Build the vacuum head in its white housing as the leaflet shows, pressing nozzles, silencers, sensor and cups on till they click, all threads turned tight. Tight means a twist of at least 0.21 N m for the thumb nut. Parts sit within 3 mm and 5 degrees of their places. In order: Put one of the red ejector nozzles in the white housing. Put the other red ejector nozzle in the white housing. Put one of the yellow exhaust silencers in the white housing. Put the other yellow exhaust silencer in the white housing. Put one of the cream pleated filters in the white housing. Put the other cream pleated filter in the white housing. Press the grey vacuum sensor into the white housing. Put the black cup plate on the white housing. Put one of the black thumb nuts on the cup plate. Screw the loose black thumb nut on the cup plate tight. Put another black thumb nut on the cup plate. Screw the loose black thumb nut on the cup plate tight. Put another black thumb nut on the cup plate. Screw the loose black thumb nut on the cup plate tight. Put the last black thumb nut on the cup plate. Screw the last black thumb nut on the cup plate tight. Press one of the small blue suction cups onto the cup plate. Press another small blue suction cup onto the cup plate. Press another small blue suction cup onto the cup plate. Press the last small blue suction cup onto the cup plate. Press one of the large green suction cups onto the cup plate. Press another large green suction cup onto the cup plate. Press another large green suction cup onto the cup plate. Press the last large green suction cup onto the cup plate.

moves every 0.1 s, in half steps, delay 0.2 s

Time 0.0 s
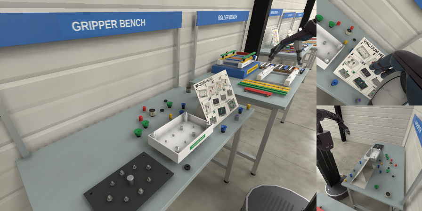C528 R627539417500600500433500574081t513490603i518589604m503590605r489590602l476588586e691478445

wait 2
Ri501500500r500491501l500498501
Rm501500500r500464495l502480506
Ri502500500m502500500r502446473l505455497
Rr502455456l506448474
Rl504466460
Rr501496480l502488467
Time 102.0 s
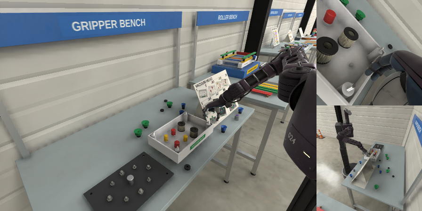C528 R572622445500600500421500561055t513506605i520573606m506573606r491534555l482533550e647542433

R552512537501540498500e527516480
R552514537501542498500
R552514537501542498500
R554514538500540500500
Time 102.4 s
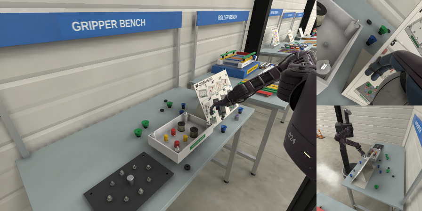C528 R583625453500600500442500582055t513506605i520573606m506573606r491534555l482533550e654546428

R552512537502540501500
R552512537503540499500
R550512538501540498500
R552514539500542500500e505518493
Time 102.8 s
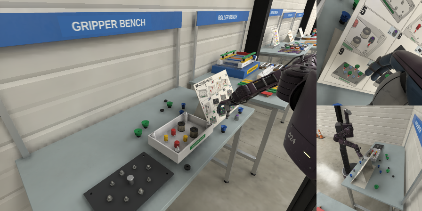C528 R595628462500600500469500595055t513506605i520573606m506573606r491534555l482533550e659548425

R552514537500542500500e508522490
R552512537501540498500
R552512537501540498500
R552512539501542498500
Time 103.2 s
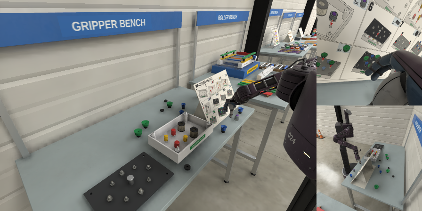C528 R606631470500600500498500600055t513506605i520573606m506573606r491534555l482533550e660551423

R552512539501542498500
R550512536502540501500e495520502
R552512537502540501500e495520502
R550512536501540498500e489522506
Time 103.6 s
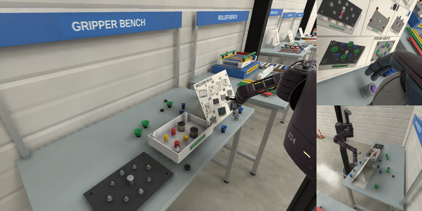C528 R619634479500600500531500595055t513506605i520573606m506573606r491534555l482533550e660555423

R544510532501534498500
R531508525501526498500m500499500
R517502513500516500500
hold
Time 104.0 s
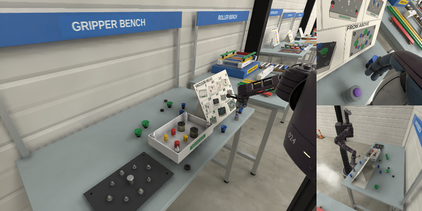C528 R628636485500600500551500586055t513506605i520573606m506573606r491534555l482533550e659558424

R499498497
hold
hold
hold
hold
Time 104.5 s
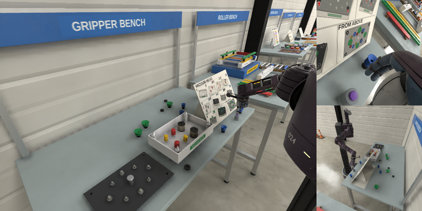C528 R629636486500600500555500583055t513506605i520573606m506572606r491534555l482533550e658558424

R496498499
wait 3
R499520497t500504500i500496500m500495500
R499542497
R498548499i500496500m500495500
R498542499t500503500i500496500m500494500e485530505
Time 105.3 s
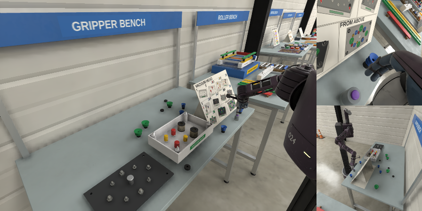C528 R629641486500600500555501583049t513508605i520570606m506569606r491534555l482533550e656560425

R499528497t500504500i500495500m500494500
R499516497i500495500m500494500
Rt500504500i500495500m500494500
Rt500504500i500494500m500494500
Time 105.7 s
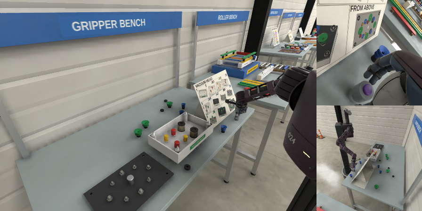C528 R629647486500600500555500583041t513511605i520566606m506563606r491534555l482533550e655564426

Rt500504500i500494500m500494500
Rt500505500i500494500m500494500
Rt500505500i500494500m500494500
Rt500505500i500493500m500494500
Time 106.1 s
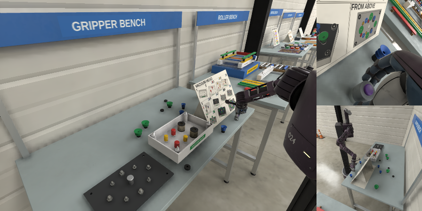C528 R629648487500600500555500583030t513516605i520559606m506556606r491534555l482533550e654564426

Rt500501499i500493499m500498499
R493486495501496498500i500493500
R486462491501492498500t500508499i499498499m500496498
R474446484500482500500t501514498i499498499m499494498r500500498l501500498
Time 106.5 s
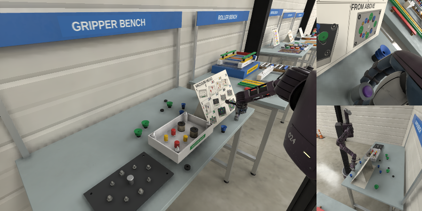C528 R629647486500600500555500583024t513516605i521552606m506553606r491534555l482533550e654564426

R458448475500470500500i499497498e519472490
R445458470500462500500t501514497i499495498m499493498r500500498
R439468468500460500500i499493498m500492497r500500498l501500498
R439476468500458500500t501514497r500500498
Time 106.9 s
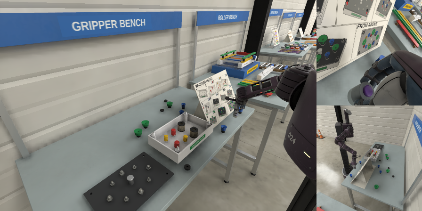C528 R623638483501600500541500591022t513519605i520553606m505553606r491534553l482533549e657558425

R438476466500458500500t501512497i499494498m500493497r500500498l500500498
R440476466500458500500t500511498i499495499r500500498l500500498e502484501
R440476466499458502500t500510498m500494498r500500498
R442478467499460502500r500500498l500500498
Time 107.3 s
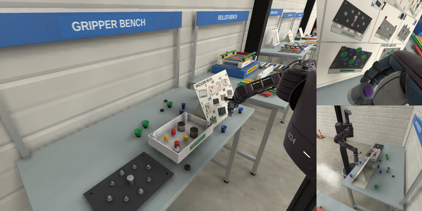C528 R609632476501600500509499600021t513518605i520553605m505552606r491534551l482533546e658553425

R440478466500460500500r500501498l500501498
R440480466500460500500
R439478468500458500500e487484512
R442478467498458499500e487484512
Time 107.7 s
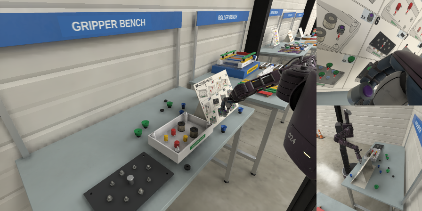C528 R599628470500600501483499599022t513518605i520553606m505552606r492534549l482533544e658550426

R440478466498458499500r500501499l500501499e486488514
R440478466499460502500e480484514
R440478466499460502500
R440478466500460500500
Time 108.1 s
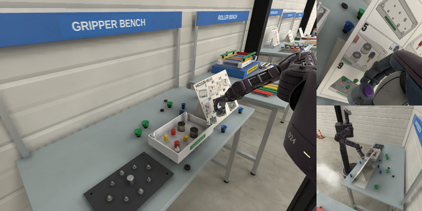C528 R586623464501600500455500589022t513518605i520553606m505553606r492535548l482534543e655546428

R439480468500458500500
R439482470500460500500
R439484470500460500500e464490521
R435488473500460500500e462496522
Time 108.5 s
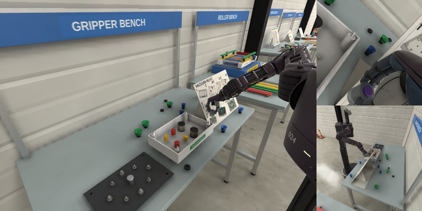C528 R574619457500600500431500572022t513518605i520553606m505553606r492536548l482535543e650542432

R432494476500458500500
R432502481500458500500
R433514485499460502500
R442522491499464502500
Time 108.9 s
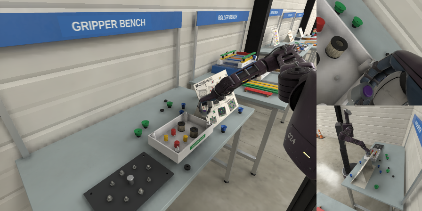C528 R561617452500600500412500548022t513518605i520553606m505553606r492536548l482535543e641540437

R452524492500468500500t501511498i499495498
R468518494500478500500t501513497i499494498m500493497
Rt501511498i499495498m500494498
hold
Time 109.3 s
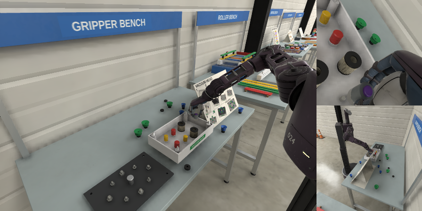C528 R550622451500600500403500525022t513518605i520553606m505552606r492536548l482535543e629541442

hold
hold
hold
hold
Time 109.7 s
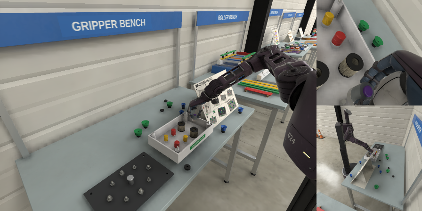C528 R549622451500600500403500523022t513518605i520553605m506552606r492536548l482535543e627541442

hold
R501500498
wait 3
R496522499
R494542500
R494548500
R498540499
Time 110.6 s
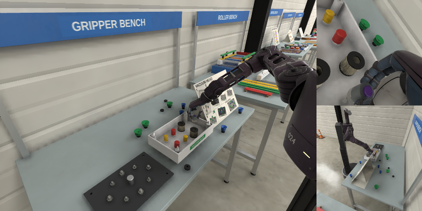C528 R549627451500600500403500523022t513518605i520553605m506552606r492536548l482535543e625543443

R501528498
R500518496
R499514497
R499510497
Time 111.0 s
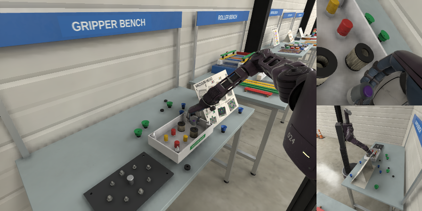C528 R548633451500600500403500523022t513518605i520553605m506552606r492536548l482535543e622546444

R499506497
R499502497
hold
hold
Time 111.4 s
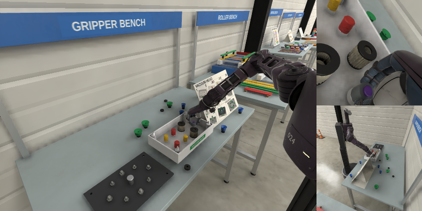C528 R548635451500600500403500524022t513518605i520553605m506552606r492536548l482535543e621547444

R499508497t502517496i498492498m499491497l500500501
R499516497t503526492i498488496m499487494
R501520498t503528491
R501524498t503531488i498487495m499486493l500500499
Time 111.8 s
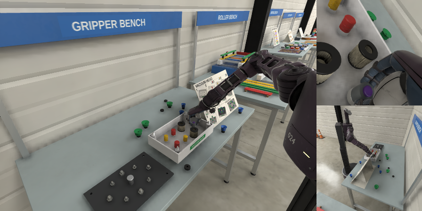C528 R548636451500600500403500523021t513518605i520552605m505552606r492536548l482535543e621547444

R500526500t504534486i497486494m499485493
R500520500t504536484i497484493m499482491
R499508502t504536485r500501499
R499498502
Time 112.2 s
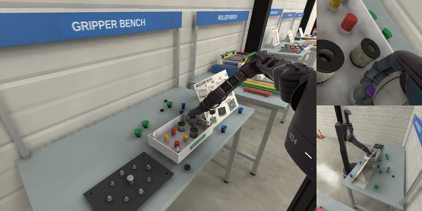C528 R548637451499600500403499524020t512519604i520550605m504551605r492536548l481535543e619548444

R497492501m503484492
R498488499
R498488499
hold
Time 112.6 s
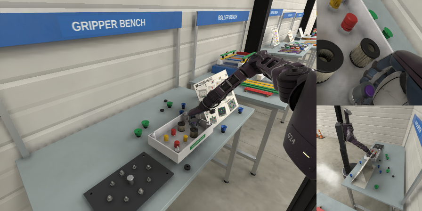C528 R548637451500600500403500523018t513519604i521551605m500548604r492537547l481535543e620547444

hold
Rt501528490i496487495m504490495
R496488499t500510498i499495499m502496499
R497466497502500501500t500499500i500501500m499501500
R492442493t500497500i501503500m498502500
R475434471500498500500t500496499i500505499m498505499
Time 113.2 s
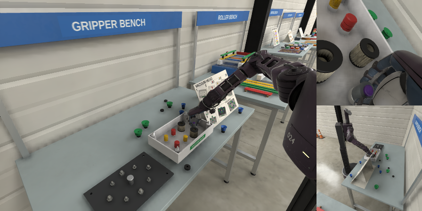C528 R548636451500600500403500523020t514518605i521552606m501549605r492537547l481535543e621546444

R457444449500496500500t499487499i500517500m499518500r500498502l501499503
R438464432500496500500t499491500i499515500m502518500r500499503
R427480421500496500500t499495500r500499504l501499505
R424492418500496500500i499504500m504506500r500499503l500499503
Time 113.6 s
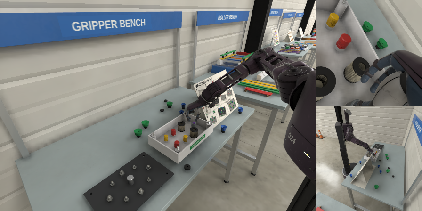C528 R542623444500600500402500522037t513511604i522562605m499559605r492536548l482534544e621545444

R424496418500496500500t500501500i499501500m504502500r500498504
R425498416500496500500l500500501
R423498415500494500500r500499503l500500501
R425500416500494500500m501500500e405522490
